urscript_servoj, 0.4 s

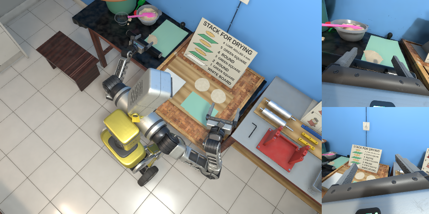R joints 33 54 43 140 -93 88 2, 340 -302 429, 92 40 -7, 40 -86 31, 110. L joints 1 16 31 109 -143 44 -20, 506 467 80, 96 17 -24, 17 -98 1, 100. Torso joints 284. Base. Camera -215 -386 1471, 29 26 -92, 73 -68 4
servoj([0.5779, 0.9428, 0.7468, 2.4361, -1.6292, 1.5314, 0.0379]) # right
rq_move(0) # right
servoj([0.0130, 0.2771, 0.5472, 1.9044, -2.4965, 0.7659, -0.3449]) # left
rq_move(23) # left
set_torso([0.284])
set_base([0.000, 0.000, 0.0000])

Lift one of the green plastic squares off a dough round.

servoj([0.1812, 0.3120, 0.4881, 1.9129, -2.7413, 1.1355, -0.1474]) # left
set_base([0.000, 0.000, -0.0005])
